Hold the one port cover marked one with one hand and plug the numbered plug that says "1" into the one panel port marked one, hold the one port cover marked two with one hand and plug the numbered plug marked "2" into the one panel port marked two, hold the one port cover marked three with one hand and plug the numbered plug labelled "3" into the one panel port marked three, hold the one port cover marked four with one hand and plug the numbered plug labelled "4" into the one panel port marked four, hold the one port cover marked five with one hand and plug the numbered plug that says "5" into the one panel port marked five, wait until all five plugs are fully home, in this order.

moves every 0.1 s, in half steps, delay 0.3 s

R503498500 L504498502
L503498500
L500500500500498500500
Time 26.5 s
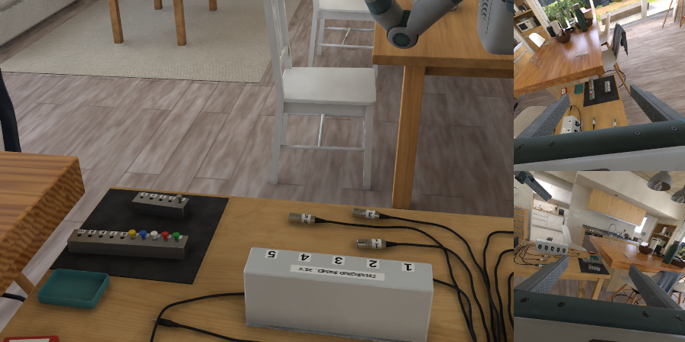C530 R532594679451507413413486548128e615657750 L549566525414550507517516597128e671564473

L495502496503496500500
R502498503 L491506495506494501500
L487510490507492499500e494492499
L482514486510488500500e496484501
L478518482513486500500e495480504
L474524480514484499500e493480501
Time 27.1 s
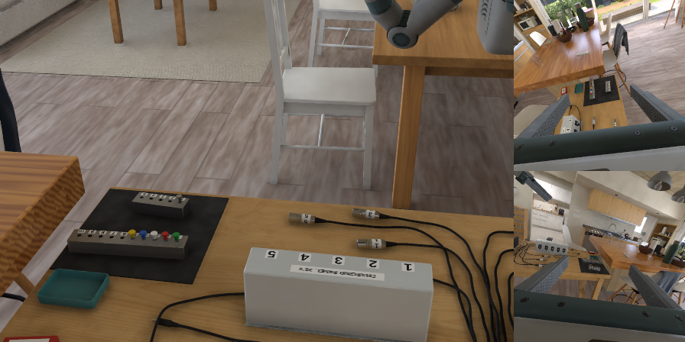C530 R532594679451507413413486548128e615657750 L548567524413550506515514598128e670564473

L472530477516482501500e490482500
L468536475517480499500e484478499
L468540475518480501500e486476501
L466546473520478500500e480474500
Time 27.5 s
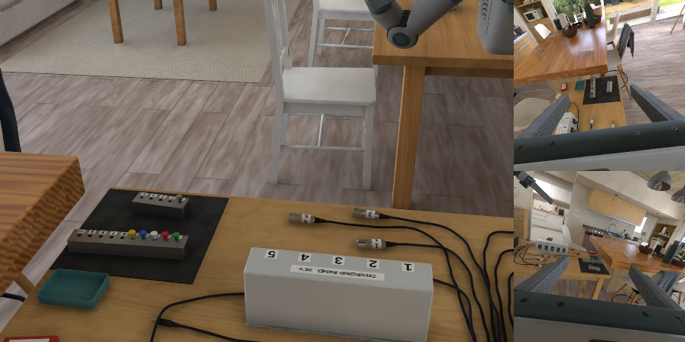C530 R532594679451507413413486548128e615657750 L544570521413550503507507600128e669561473

L469552473521478501500e481474502
L469560473523478500500e480472500
L475566474523478500500e481468502
L479574476523480500500e477468503
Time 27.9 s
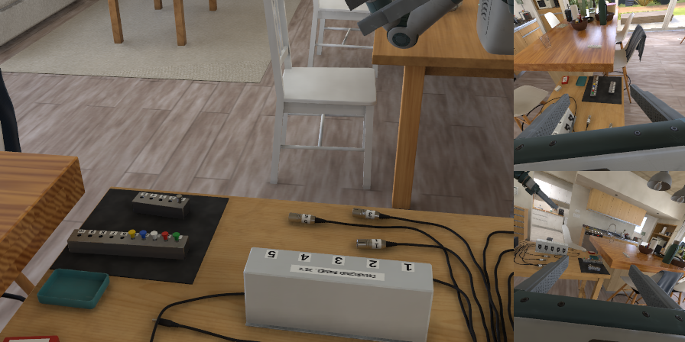C530 R532594679451507413413486548128e615657750 L537577516414550498495496600128e667557473

L483580478524480499500e474468502
L488586481526482498500e471470502
L496594485528484496500e470470503
L507600489528486493500e471468505
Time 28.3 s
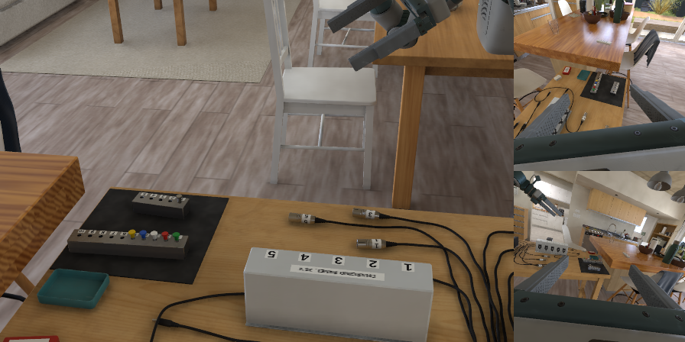C530 R532594679451507413413486548128e615657750 L532589511414551494482481597128e664551474

L517606492527488492500e468468505
L528612493527488489500e465470504
L536614495525490486500e462470504
L546612494521492484500e464472505
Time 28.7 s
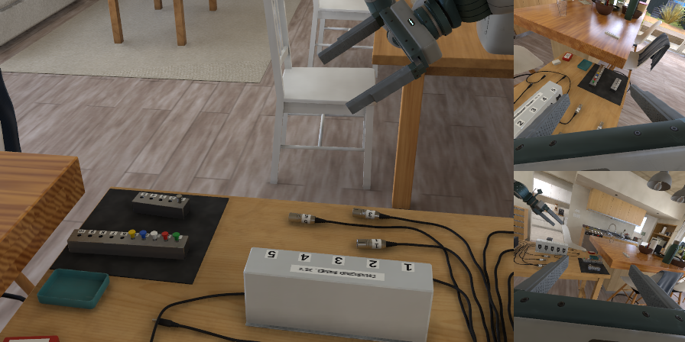C530 R532594679451507413413486548128e615657750 L530606508416554494472466590128e659546474

L551602491513496485500e466474506
L553590487506500488500e466476506
L551574481498504491500e471478505
L544560478491508495500e472482504
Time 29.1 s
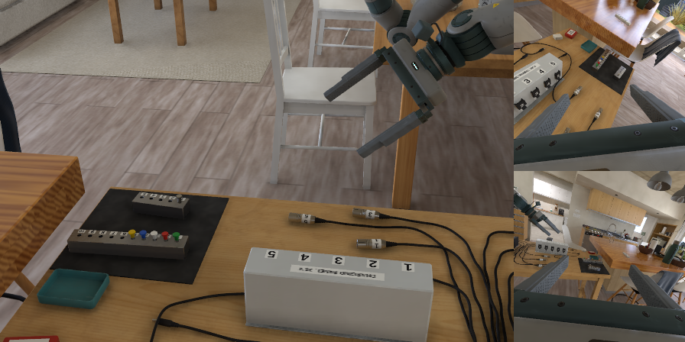C530 R532594679451507413413486548128e615657750 L535626507421561497463456582128e654541475

L536544475485512497500e478486504
L527530476478516502500e482488504
L522518476475518504500e485490504
L516510478472520507500e487492503
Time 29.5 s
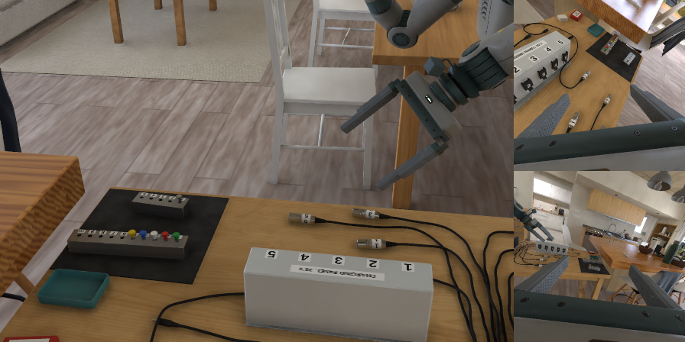C530 R532594679451507413413486548128e615657750 L544641503424565499462457582128e649538476

L511502481473522508500e488492501
L511500484475522510500e493494501
L511498491475522510500e491496502
L512498496477522510500e491498502
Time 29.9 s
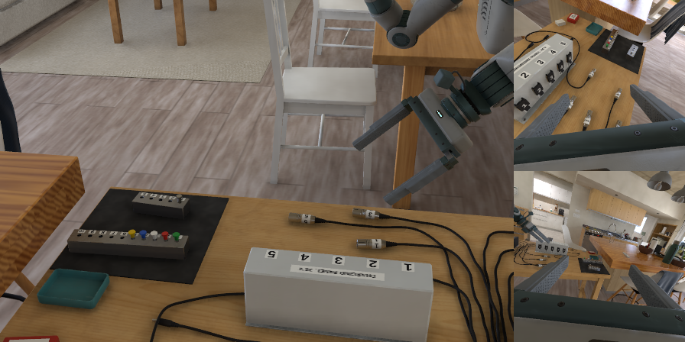C530 R532594679451507413413486548128e615657750 L547646499423564498472469591128e647536476

L511498501479522509500e493496501
L512498503481522508500e493496501
L512498506483520508500e493498501
L513498507486518505500e493498501
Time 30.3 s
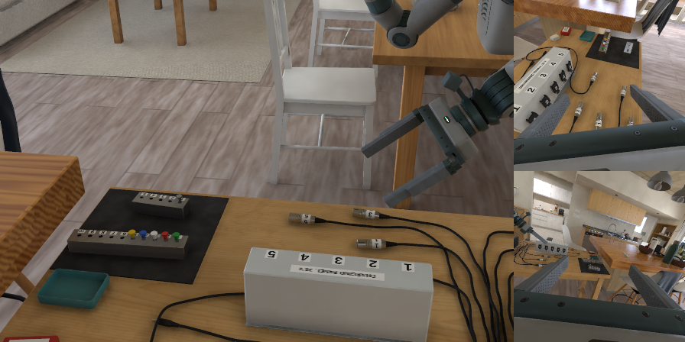C530 R532594679451507413413486548128e615657750 L549646497419559499487482598128e646535477

L512498509489516506500e494498499
L512498509491514505500e496498501
L512500509492514503500e496500501
L511500507492512503500e497500500
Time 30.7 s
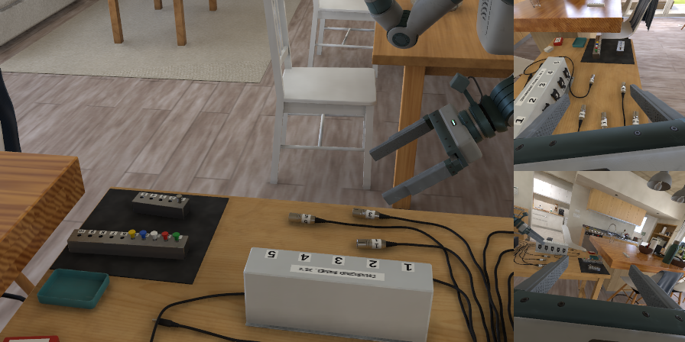C530 R532594679451507413413486548128e615657750 L551646497417555504500493600128e645535477

L509498505494510502500e497500500
L508498507
L506498505498504501500
hold
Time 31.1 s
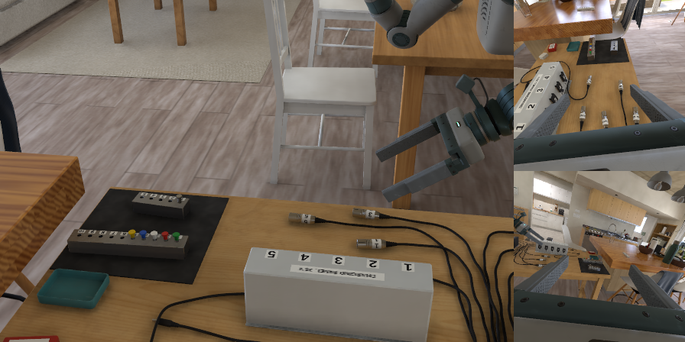C530 R532594679451507413413486548128e615657750 L552646498416554508509498600128e645534477

hold
hold
hold
hold
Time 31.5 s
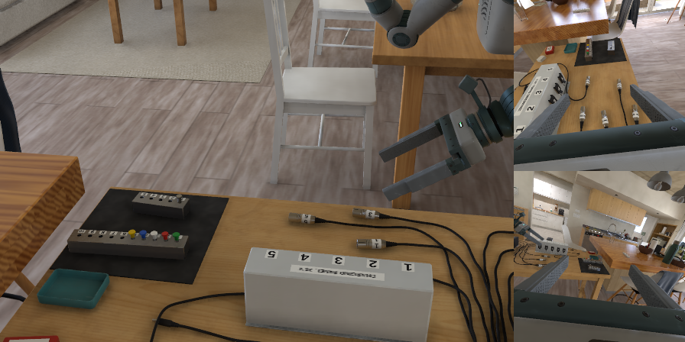C530 R532594679451507413413486548128e615657750 L553646499416553510512500599128e645534477

hold
L504494502
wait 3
L502520503500500500480
L501544502498500501460
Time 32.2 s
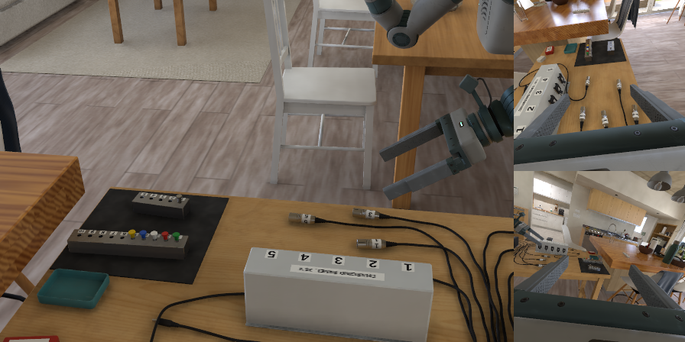C530 R532594679451507413413486548128e615657750 L553646499416553510512500599128e645534477

L501572502500498500462
L503586500499498498460
L503592500
L506592501497500500483
L504578499
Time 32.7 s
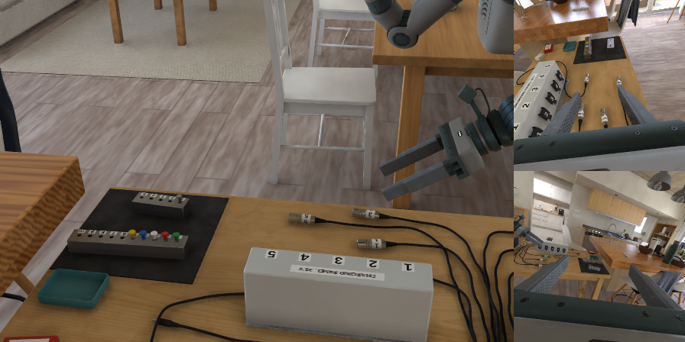C530 R532594679451507413413486548128e615657750 L553653499416553510512500599078e641540474

L503560500
L503536500
hold
hold
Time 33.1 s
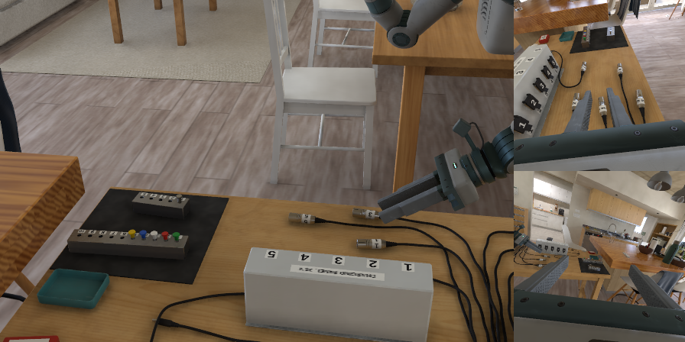C530 R532594679451507413413486548128e615657750 L553669499416553509511500599032e633554470

hold
L498516501501494504495
L494536502502490506494
L494548505502490506500
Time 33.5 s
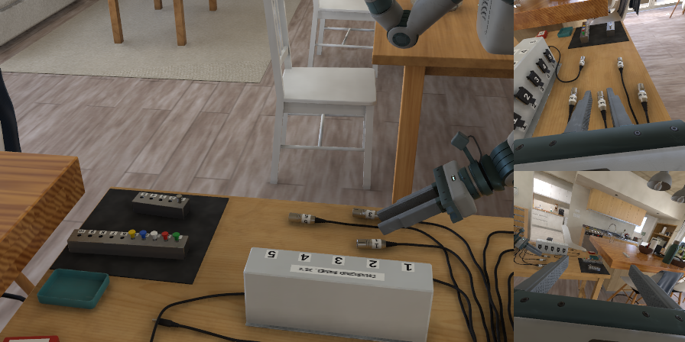C530 R532594679451507413413486548128e615657750 L553674499416553509511501599032e631559469

L494544502
L500538503500496503500
L503532500
L504520502
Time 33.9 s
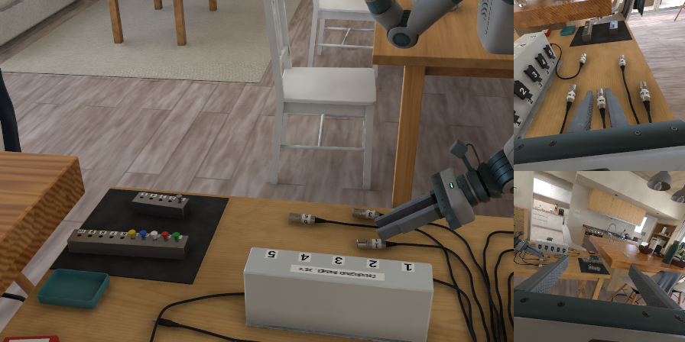C530 R532594679451507413413486548128e615657750 L552679499414551506507500600026e627566468

hold
hold
L501498502500500500474
hold
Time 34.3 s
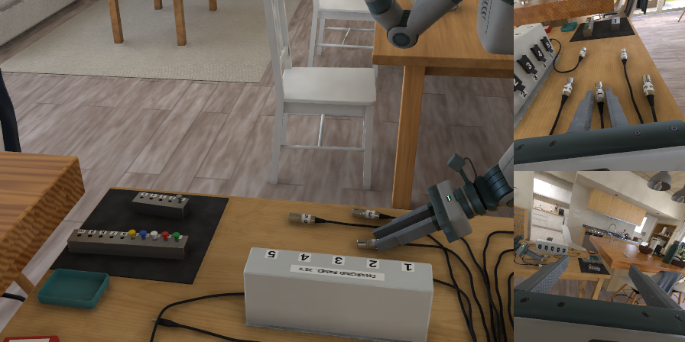C530 R532594679451507413413486548128e615657750 L552685499413550505505500600026e624572468

hold
hold
hold
hold
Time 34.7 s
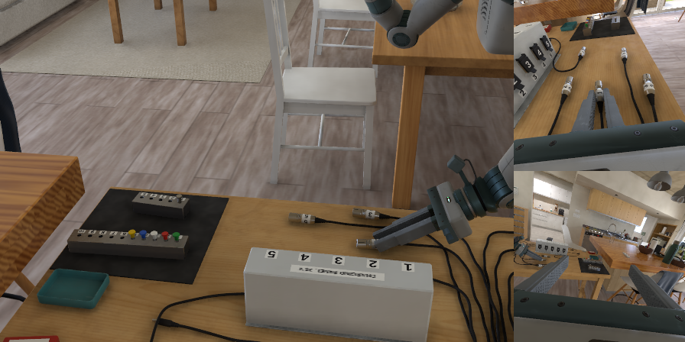C530 R532594679451507413413486548128e615657750 L552686499413550505505500600017e624573468

L503478500500498500500
L502460496500494500500
L499452486498480501500
L496454475500464503500
L495462464498446504500
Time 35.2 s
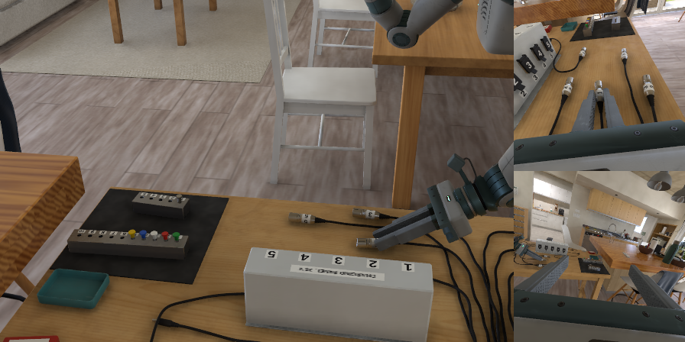C530 R531594679451507413413486548128e615657750 L552684499414550504505500600017e624572468

L497468454498434504500
L500474452498428504500
L505478451498426501500
L505480451498426501500
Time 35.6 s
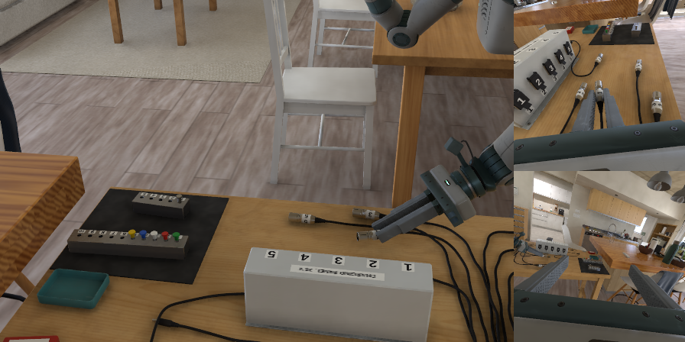C530 R532594679451507413413486548128e615657750 L551676494414549484481500598017e626568468

L507484454498426501500
L508490455497426502500
L510494457498426501500
L510498457498426501500
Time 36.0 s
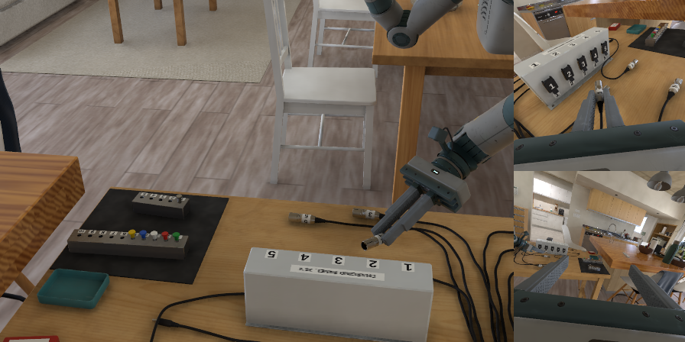C530 R532594679451507413413486548128e615657750 L551673485429548448441500581017e622576468

L509502460498426501500
L510508464497428500500
L508512468497430500500
L506520475496438501500
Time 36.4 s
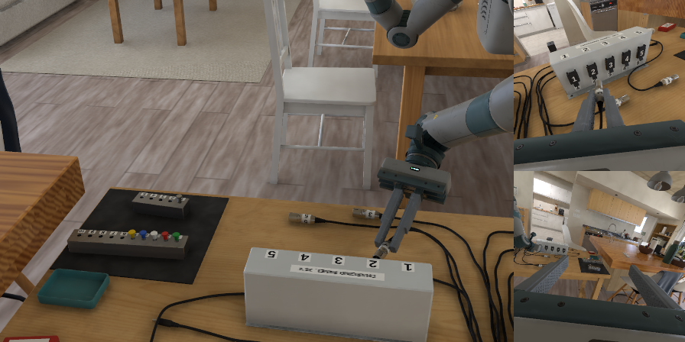C530 R532594679451507413413486548128e615657750 L552672477458547423412500548017e613586470

L502526483496448501500
L501532492496460501500e449546529
L499532496496468501500e455540527
L500522497497480502500e468526520
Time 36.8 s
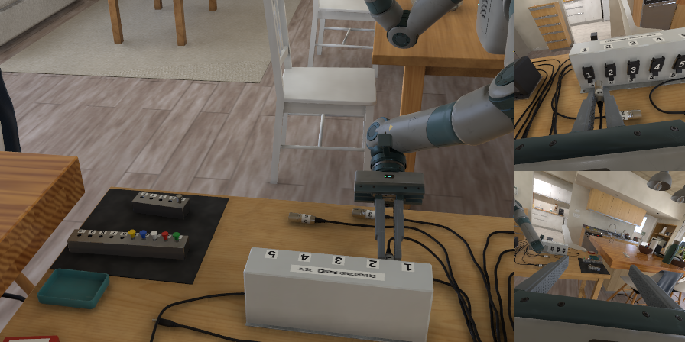C530 R531594679451507413413486548128e615657750 L553675471492546411400501509017e603596474

L500510500
hold
hold
hold
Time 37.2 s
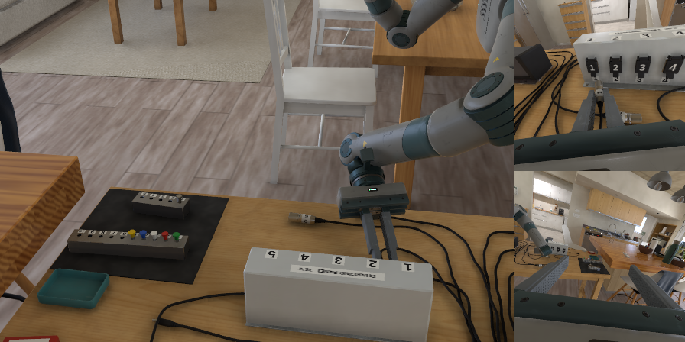C530 R531595679451507413413486548128e615657750 L553681470508544410400500491017e596603479

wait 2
L503502490
L504504479
L505506474
L504504476
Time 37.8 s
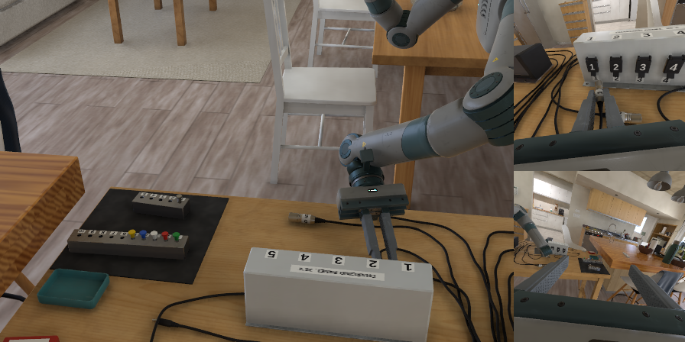C530 R532594679451507413413486548128e615657750 L553681470508544411400500491017e595604479

L504500479
L504496482
L504492489
L505490496
